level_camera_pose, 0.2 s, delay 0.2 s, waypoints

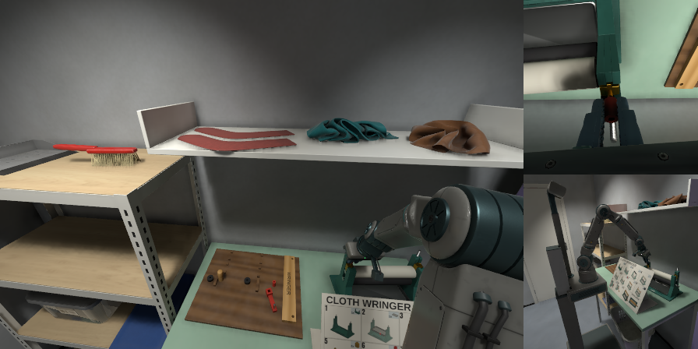R 341 592 516, 0 91 42, -100 0 0, 13. Base. Camera 808, 0 42 91, 100 0 0
R585648379500591542400500500013 B500500500

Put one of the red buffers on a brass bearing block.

R585651379500591542400500500000
